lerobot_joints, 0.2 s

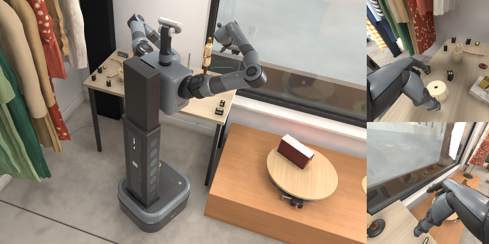R joints 120 87 -81 123 -94 82 -67, 483 -115 473, 33 38 -86, 77 -64 1, 67, tips 17 -10 123, 29 103 124, 6 44 75, -13 40 67. L joints 84 80 -115 121 -91 92 51, 292 338 108, 15 42 -90, 97 -24 5, 57, tips 17 4 124, 28 -97 125, 6 -44 75, -13 -40 66. Torso joints 648. Base. Camera -967 -1007 1428, 57 47 -68, 69 -72 8
{"right_j1.pos": 120.0, "right_j2.pos": 87.5, "right_j3.pos": -81.2, "right_j4.pos": 123.0, "right_j5.pos": -94.0, "right_j6.pos": 81.6, "right_j7.pos": -67.3, "right_grip.pos": 70, "right_thumb_x.pos": 16.9, "right_thumb_y.pos": -10.2, "right_thumb_z.pos": 122.8, "right_index_x.pos": 28.8, "right_index_y.pos": 103.1, "right_index_z.pos": 124.5, "right_middle_x.pos": 5.6, "right_middle_y.pos": 43.7, "right_middle_z.pos": 75.2, "right_ring_x.pos": -13.1, "right_ring_y.pos": 40.0, "right_ring_z.pos": 67.1, "left_j1.pos": 83.9, "left_j2.pos": 79.8, "left_j3.pos": -115.0, "left_j4.pos": 120.8, "left_j5.pos": -91.3, "left_j6.pos": 91.9, "left_j7.pos": 50.8, "left_grip.pos": 60, "left_thumb_x.pos": 16.7, "left_thumb_y.pos": 3.6, "left_thumb_z.pos": 123.7, "left_index_x.pos": 28.1, "left_index_y.pos": -96.5, "left_index_z.pos": 124.8, "left_middle_x.pos": 5.6, "left_middle_y.pos": -43.8, "left_middle_z.pos": 74.8, "left_ring_x.pos": -13.1, "left_ring_y.pos": -40.0, "left_ring_z.pos": 66.3, "t1.pos": 647.8, "forward.pos": 0.0, "left.pos": 0.0, "turn_left.pos": 0.0}

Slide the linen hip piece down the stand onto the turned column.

{"right_j1.pos": 120.1, "right_j2.pos": 87.5, "right_j3.pos": -81.1, "right_j4.pos": 123.0, "right_j5.pos": -94.0, "right_j6.pos": 81.7, "right_j7.pos": -67.3, "right_grip.pos": 70, "right_thumb_x.pos": 16.8, "right_thumb_y.pos": -9.9, "right_thumb_z.pos": 122.9, "right_index_x.pos": 29.0, "right_index_y.pos": 103.0, "right_index_z.pos": 124.5, "right_middle_x.pos": 5.6, "right_middle_y.pos": 44.2, "right_middle_z.pos": 75.2, "right_ring_x.pos": -13.0, "right_ring_y.pos": 39.5, "right_ring_z.pos": 67.4, "left_j1.pos": 82.5, "left_j2.pos": 79.2, "left_j3.pos": -115.2, "left_j4.pos": 119.3, "left_j5.pos": -91.4, "left_j6.pos": 90.6, "left_j7.pos": 51.3, "left_grip.pos": 60, "left_thumb_x.pos": 16.5, "left_thumb_y.pos": 3.6, "left_thumb_z.pos": 123.6, "left_index_x.pos": 27.7, "left_index_y.pos": -96.7, "left_index_z.pos": 124.8, "left_middle_x.pos": 5.6, "left_middle_y.pos": -43.9, "left_middle_z.pos": 74.9, "left_ring_x.pos": -13.3, "left_ring_y.pos": -40.4, "left_ring_z.pos": 65.8, "t1.pos": 647.9, "forward.pos": 0.0, "left.pos": 0.0, "turn_left.pos": 0.0}
